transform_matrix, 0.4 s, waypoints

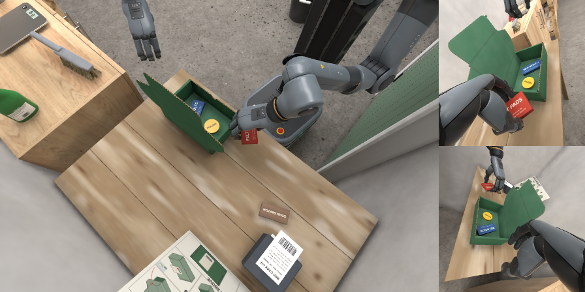R 612 -218 208, 5 -4 -100, 44 90 -1, 40, tips 17 19 123, 26 75 125, 6 75 125, -15 75 121. L 541 150 125, -1 1 -100, -76 64 1, 44, tips 17 -15 124, 26 -76 124, 6 -76 125, -15 -75 121. Base. Camera 783 318 754, -20 -27 -94, -76 65 -2
right matrix: -0.898 0.437 0.051 0.612 0.436 0.899 -0.041 -0.218 -0.064 -0.015 -0.998 0.208; gripper: 0.040; thumb: 0.017 0.019 0.123; index: 0.026 0.075 0.125; middle: 0.006 0.075 0.125; ring: -0.015 0.075 0.121
left matrix: -0.645 -0.764 -0.006 0.541 -0.764 0.645 0.010 0.150 -0.004 0.011 -1.000 0.125; gripper: 0.044; thumb: 0.017 -0.015 0.124; index: 0.026 -0.076 0.124; middle: 0.006 -0.076 0.125; ring: -0.015 -0.075 0.121
base: 0.000 0.000 0.000

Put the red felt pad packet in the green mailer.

right thumb: 0.016 0.019 0.123; ring: -0.015 0.076 0.121
left matrix: -0.805 -0.593 -0.005 0.573 -0.594 0.805 0.007 0.060 -0.001 0.009 -1.000 0.119; gripper: 0.030; thumb: 0.018 -0.035 0.120; index: 0.025 -0.064 0.123; middle: 0.006 -0.069 0.123; ring: -0.015 -0.072 0.120
